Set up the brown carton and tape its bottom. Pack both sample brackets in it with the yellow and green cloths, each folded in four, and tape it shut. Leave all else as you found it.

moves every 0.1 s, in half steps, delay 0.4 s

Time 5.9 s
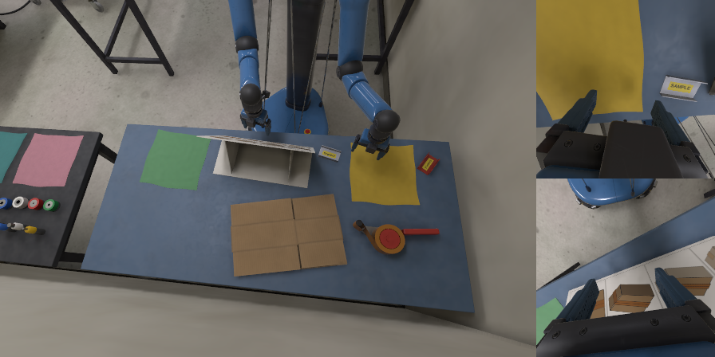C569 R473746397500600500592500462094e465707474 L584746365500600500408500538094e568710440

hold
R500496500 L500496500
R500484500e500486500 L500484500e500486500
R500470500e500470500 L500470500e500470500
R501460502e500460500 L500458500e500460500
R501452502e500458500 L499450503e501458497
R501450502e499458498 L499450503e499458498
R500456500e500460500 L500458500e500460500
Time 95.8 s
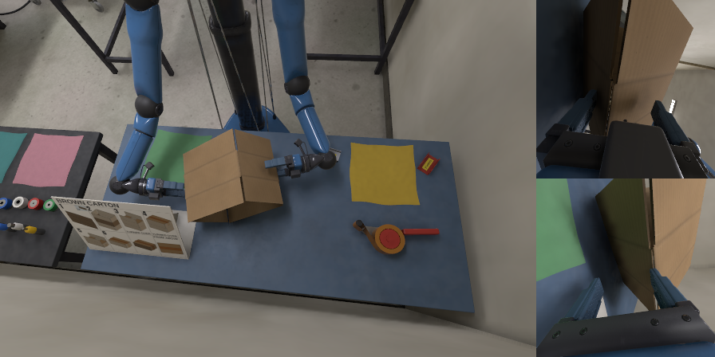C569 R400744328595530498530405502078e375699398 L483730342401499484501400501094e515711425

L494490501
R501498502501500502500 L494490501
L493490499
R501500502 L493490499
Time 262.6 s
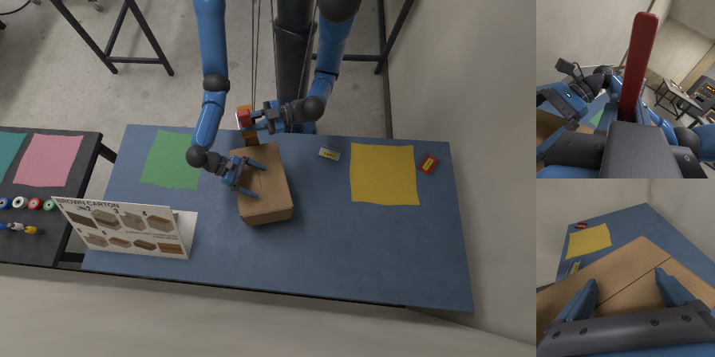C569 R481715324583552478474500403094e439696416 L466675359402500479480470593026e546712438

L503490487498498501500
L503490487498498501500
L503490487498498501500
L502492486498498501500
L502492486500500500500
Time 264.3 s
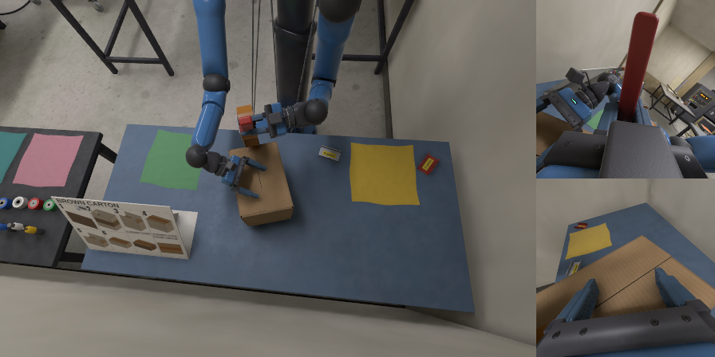C569 R481715324583552478474500403094e439696416 L468670353402500479481461590026e542713430

L502504486
L502502486502500499500
L502502486
L502502486503500501500
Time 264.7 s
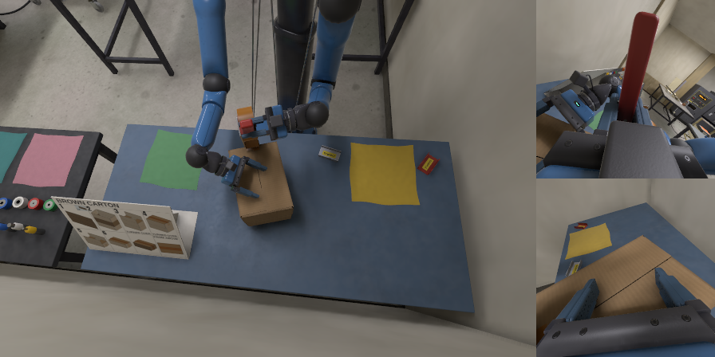C569 R481715324583552478474500403094e439696416 L468670350402499479481460590026e541713428

L502502486
L503502487
L503502487503500501500
L503502487
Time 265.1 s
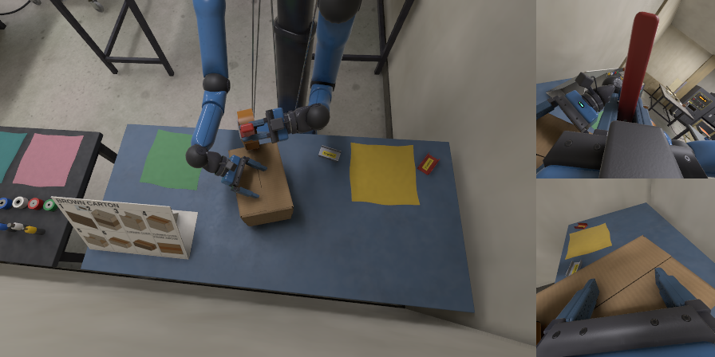C569 R481715324583552478474500403094e439696416 L469670348402500479481458589026e541714425

L502502486
L502502486503500501500
L502502486
L501502488
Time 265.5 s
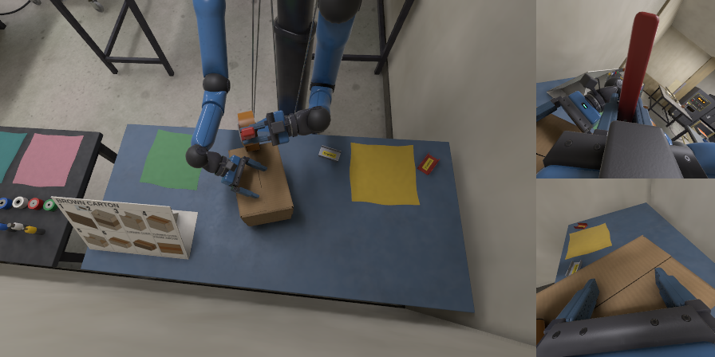C569 R481715324583552478474500403094e439696416 L469671346402500479481456588026e540714423

L502502490501500502500
L502502490
L501502493500500500500
hold
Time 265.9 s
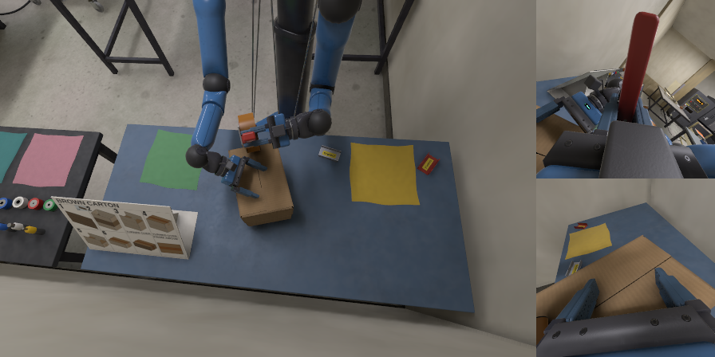C569 R481715324583552478474500403094e439696416 L470671343402500479481454587026e540714421

hold
R500514500
R500512500
R502506499
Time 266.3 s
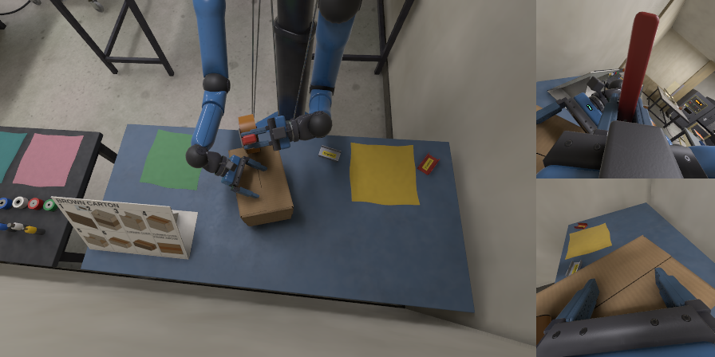C569 R481715324583552478474500403094e439696416 L470671342402500479481453586026e540714420

R500502500
R496498500501498502500 L499502498
R491494500501496502500
R485492501501492502500 L500502500
R477492503501490502500
R471494501501488502500
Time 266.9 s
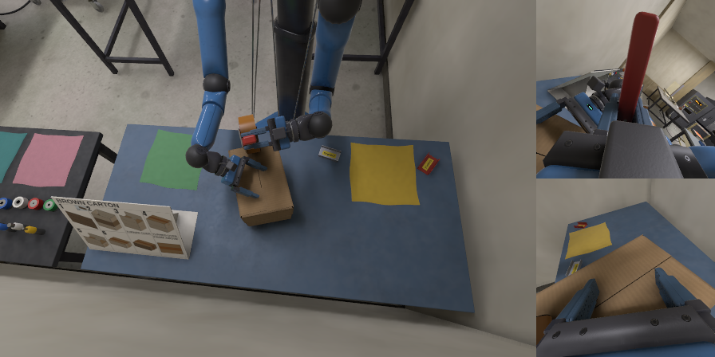C569 R480715324582553478474500403094e439696416 L470671342402500479481453586026e540714420

R471498501500486500500
R472498498500486500500
R471500496501484502500
R473500496500482500500
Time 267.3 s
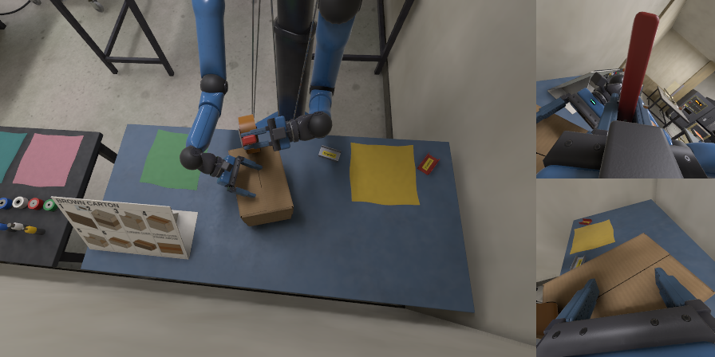C569 R476714325583554484481501402094e438694413 L470671342402500479481453586026e540714420

R475502495500484500500
R477506494501486502500
R482506496501488502500
R490508498500494500500
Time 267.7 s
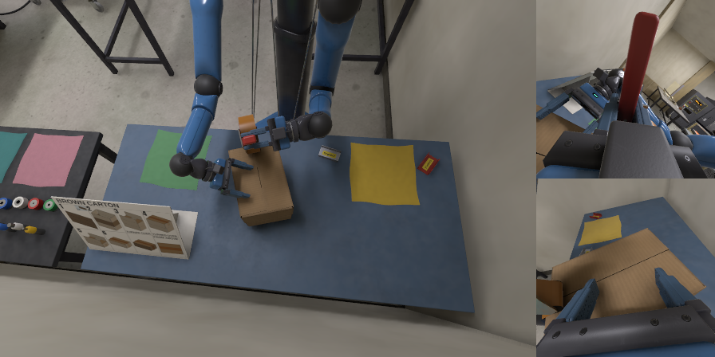C569 R471713325584554493491501400094e434689408 L470671342402500479481453586026e540714420

R497510499
R500508500
hold
R500508500
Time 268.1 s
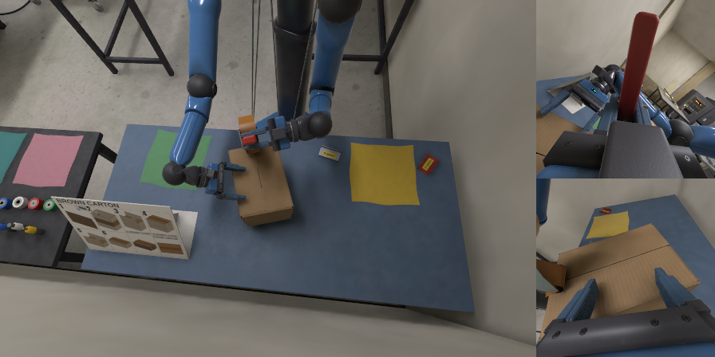C569 R465714324584554503503501400094e431681401 L470671342402500479481453586026e540714420

L499504498
hold
hold
R501510502
hold
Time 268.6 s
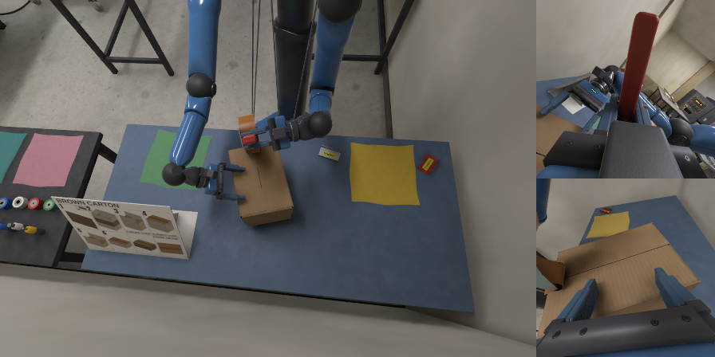C569 R465715324584554503503500400094e431680400 L470671342402500479481453586026e540714420

hold
R500512500
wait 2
L499504494
L500504491500500500500
L504504485500500500500
L504504478500500500500
L504504473500500500500
L506504472501500502500
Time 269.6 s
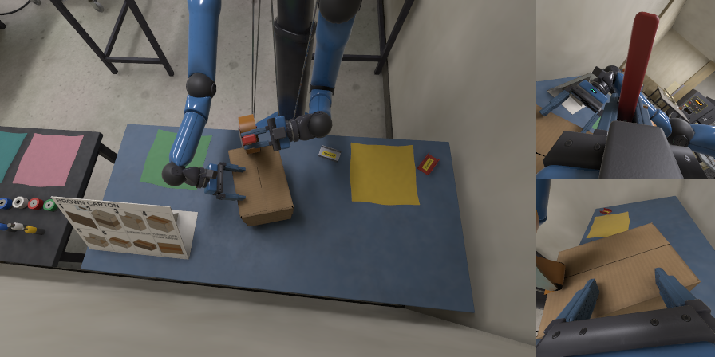C569 R465715324584553503503500400094e431680400 L470671342402500479481453586026e540714420

L505504470501500502500
L505504470502500499500
L505504470502500499500
L505504470
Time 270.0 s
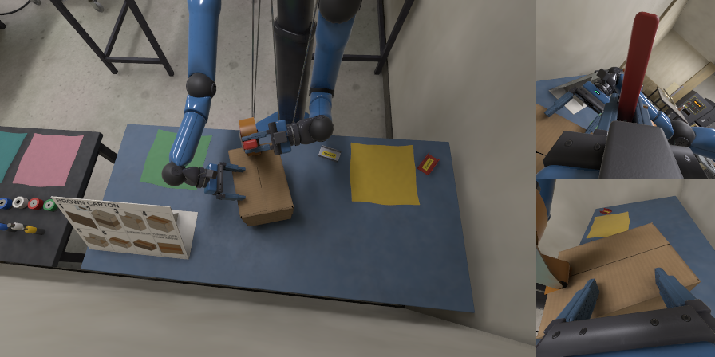C569 R465715324585553503503500400094e431680400 L471671338402500479482451585026e539714417

L505504470503500501500
L506504472
L508504471502498499500
L507504470503498501500
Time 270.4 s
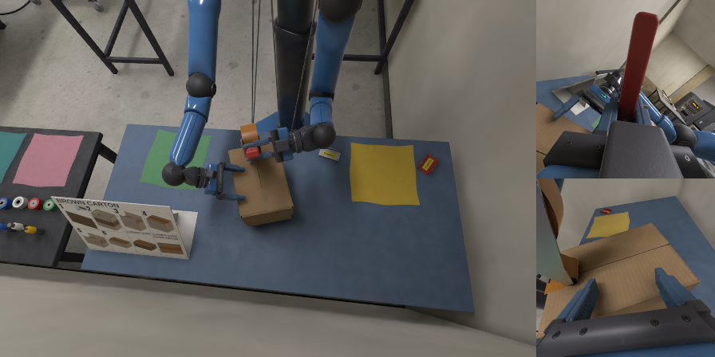C569 R465715324585553503503500400094e431680400 L472672332402500479482449584026e538714412

L505504470503500501500
L504504471503500501500
L506504472503500501500
L506506472503500501500
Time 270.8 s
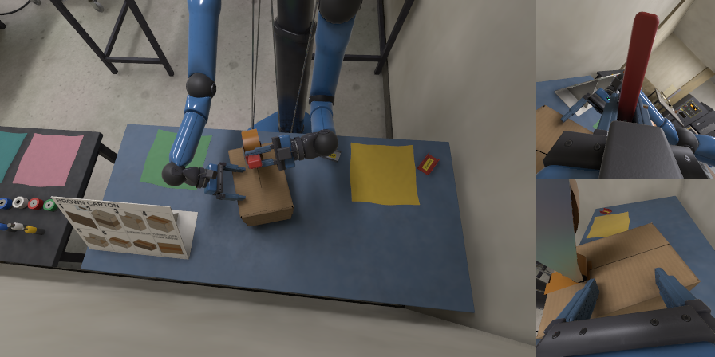C569 R465715324585553503503500400094e431680400 L473672326402500479482446583026e538713407

L506504472503500501500
L506506472503500501500
L505504470502500499500
L505504470502500499500
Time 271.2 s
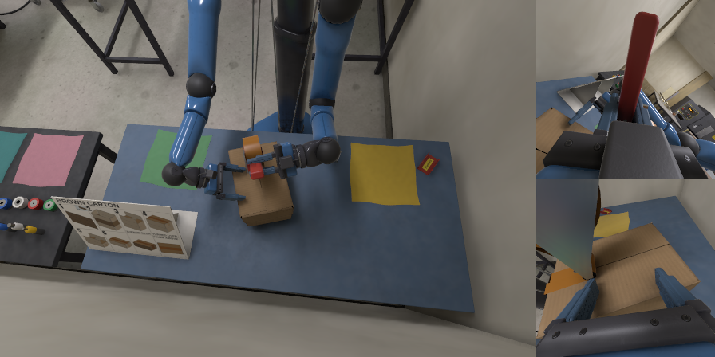C569 R465715324585553503503500400094e431680400 L475673320402500479483443580026e538712402

L506504472503498501500
L506506472503498501500
L504506473503500501500
L506506472503500501500
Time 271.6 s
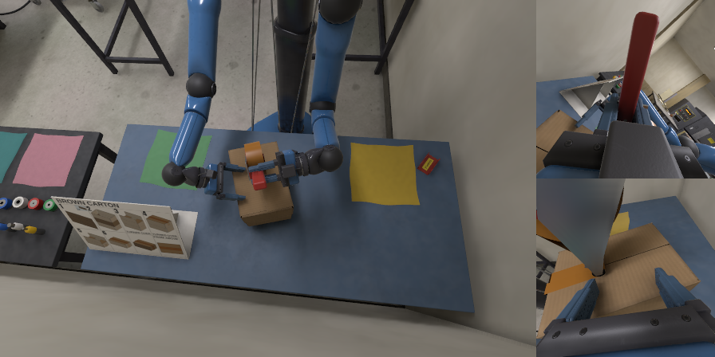C569 R465715324585553503503500400094e431680400 L476674315402500479483440578026e538711397

L506506472503500501500
L506506472503500501500
L506506472503500501500
L504506473503500501500
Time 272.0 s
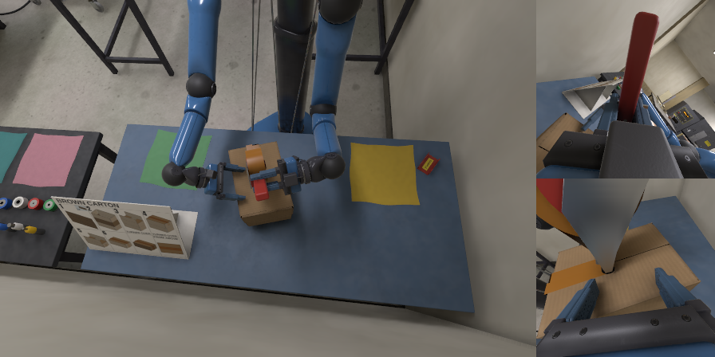C569 R465715324585553503503500400094e431680400 L477675309402500479484437576026e538710392

L504506473503500501500
L506506472503500501500
L505506470502500499500
L506506472503500501500
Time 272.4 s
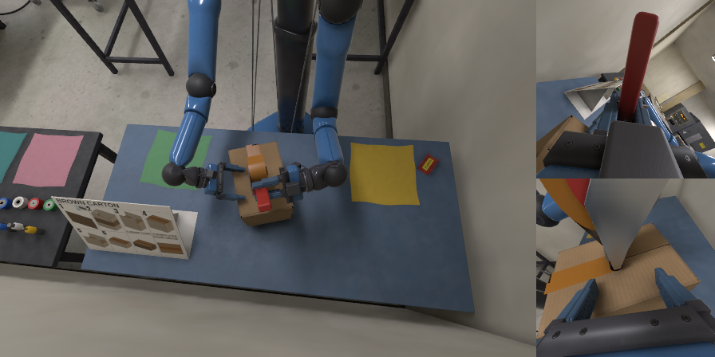C569 R465715324585553503503500400094e431680400 L478675304402500479485434574026e538708388

L506506472503498501500
L506506472503498501500
L506506472503500501500
L506506472503500501500
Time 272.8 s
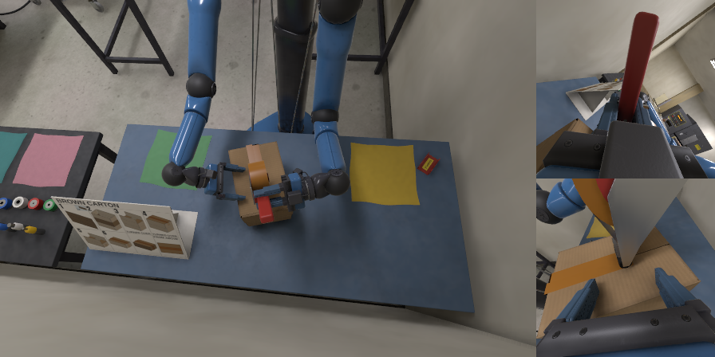C569 R465715324585553503503500400094e431680400 L479676298402500480485431571026e539706383

L504508473504500500500
L504508473504500500500
L506506472503500501500
L506506472503500501500
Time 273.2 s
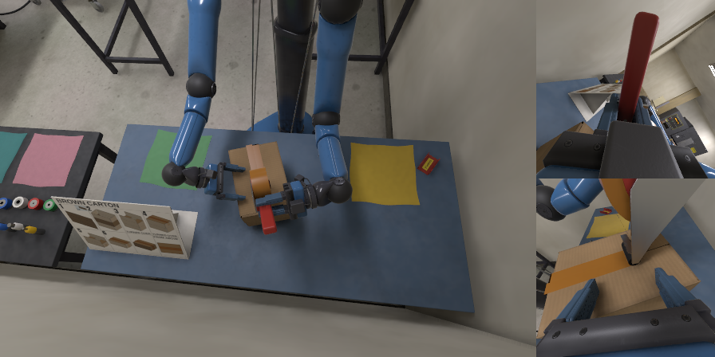C569 R465715324585553503503500400094e431680400 L481678292402500479486428568026e539705379

L506506472503500501500
L506506472503498501500
L506508472503498501500
L504508473504500500500
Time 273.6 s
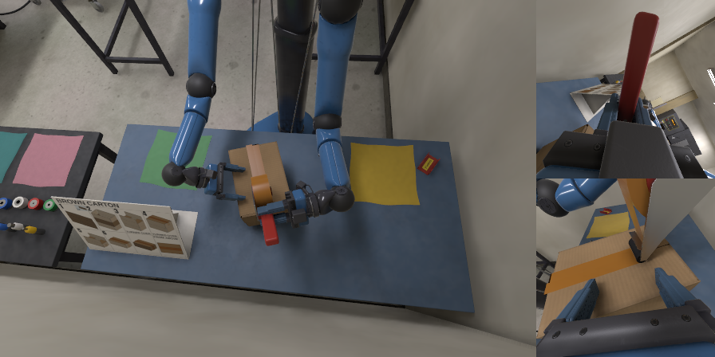C569 R465715324585553503503500400094e431680400 L482679286402500479487425564026e539702374

L504508473503500501500
L506508472503500501500
L507508474503500501500
L505508475503500501500
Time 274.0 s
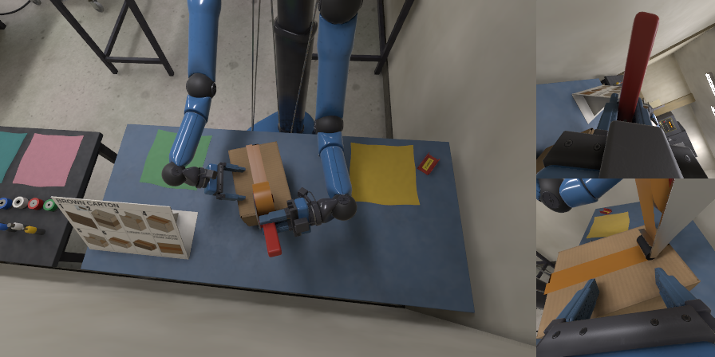C569 R465715324585553503503500400094e431680400 L483680280402500479487422561026e540699370

L504508476502500499500
L504506480502500499500
L504506485
L502504490500500500500
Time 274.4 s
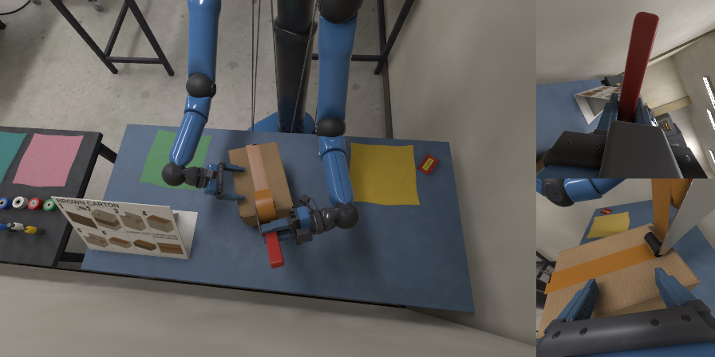C569 R465715324585553503503500400094e431680400 L484682274402500479488419557026e540696365

L501502493
hold
hold
hold
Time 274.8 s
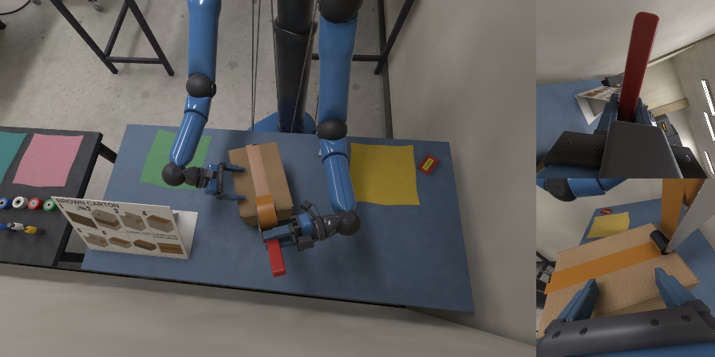C569 R465715324585553503503500400094e431680400 L485683270402500479488417555026e541693361

hold
R501514502
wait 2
L498502496
R500516500 L499504494
L502504490
L503504487500498500500
L503506487
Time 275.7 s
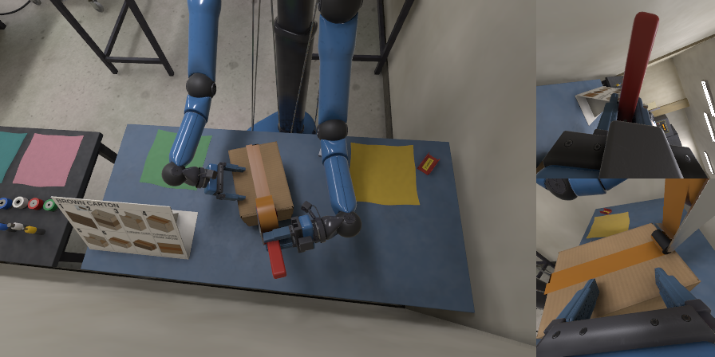C569 R465715324585553503503500400094e431680400 L485683270402500479488417555026e541693361

L502504486500500500500
L502504486
L502504486
L503506487500500500500
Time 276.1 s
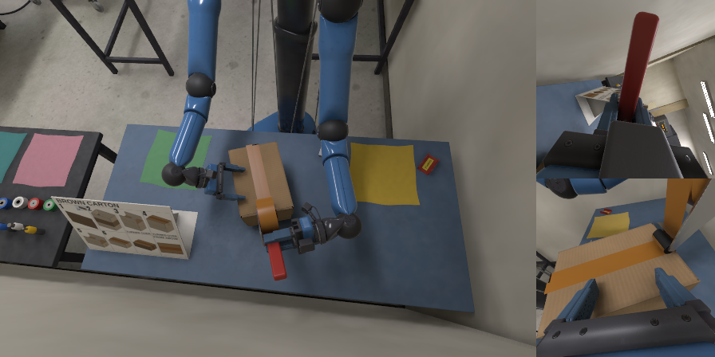C569 R465715324585553503503500400094e431680400 L486683268402500479488416553026e541692360

L503506487
L501506488
L501508488497500499500
L503508487500500500500
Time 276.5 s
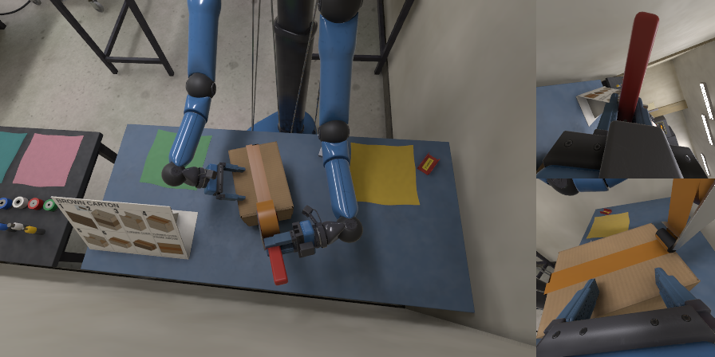C569 R465715324585553503503500400094e431680400 L486684266402500479489415552026e541690358

L503508487
L501510488
L502512490
L500514491497500499500
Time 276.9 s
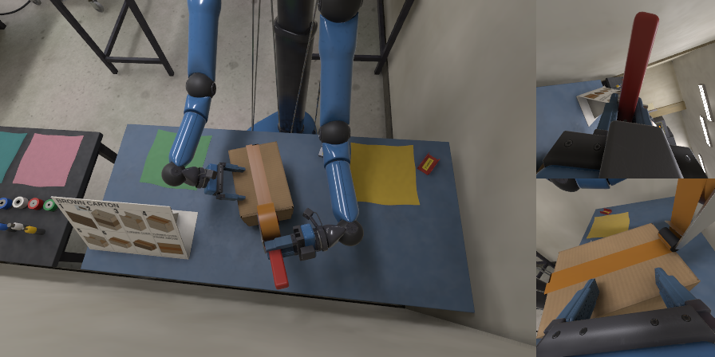C569 R465715324585553503503500400094e431680400 L487685264402500479489414550026e541688356

L499516494
L499518494
R501516502 L499518498
L496514502
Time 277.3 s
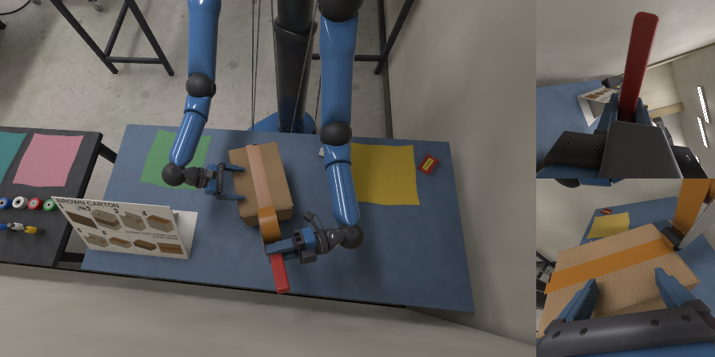C569 R465715324585553503503500400094e431680400 L487686262402500479490413549026e542686353

L497508499
R502514504 L497510499
L498514501
R501514502 L496516502
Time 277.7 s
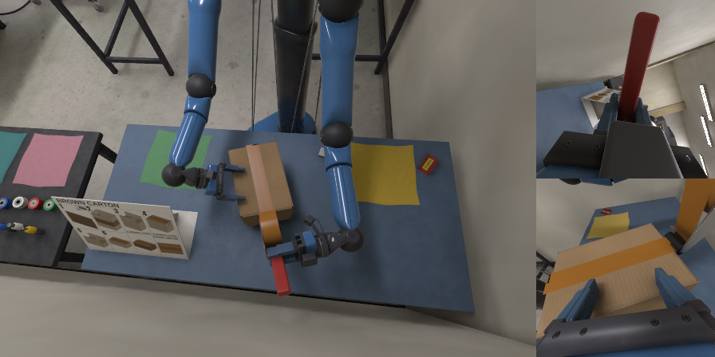C569 R465715323585553503503500400094e431680400 L488689260402500479489415551026e542685352

R499516503 L497518504
L496518506
L495518507
hold
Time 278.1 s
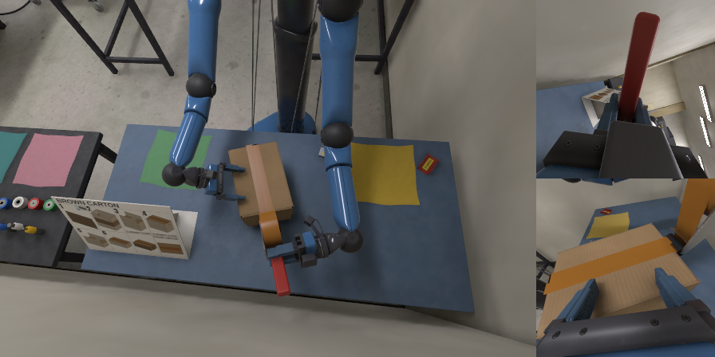C569 R465715324585553503503500400094e431680400 L488690260402500479489414550026e542684351

hold
L499498498
hold
hold
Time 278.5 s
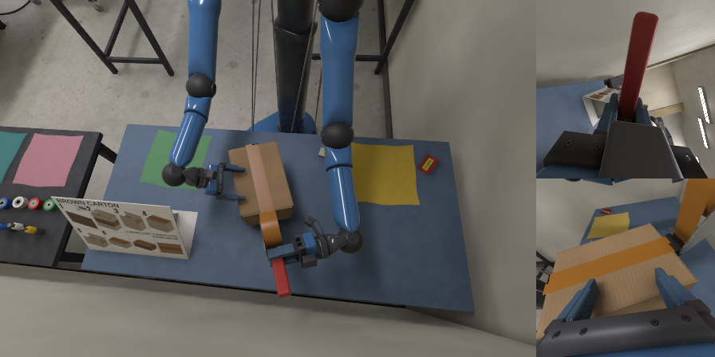C569 R465715324585553503503500400094e431680400 L488691259402500479490413548026e542683351

L499498498504500500500
L500500500
L498504501
L498506501
L498508501
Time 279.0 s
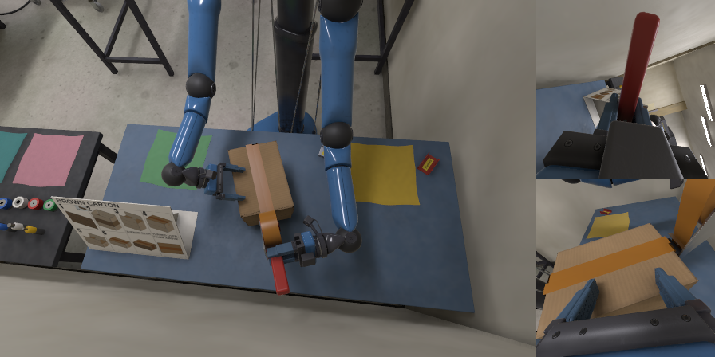C569 R465715324585553503503500400094e431680400 L487693260402500479489414551026e542684352

L499510503
L499510503
L498512501
L498512501
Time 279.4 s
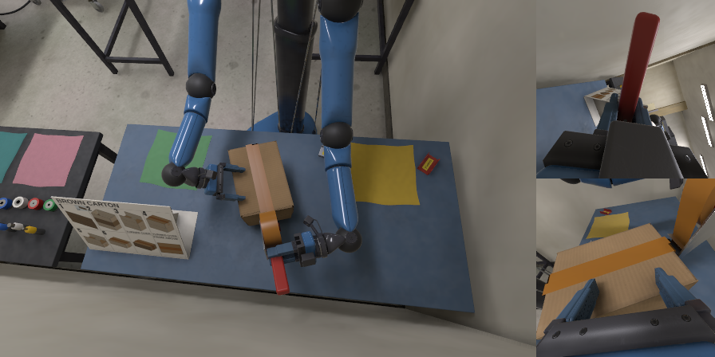C569 R465715323585553503503500400094e431680400 L487694260402500479489414550026e542684352

L498510501
L498510501
L498510501
L498512501
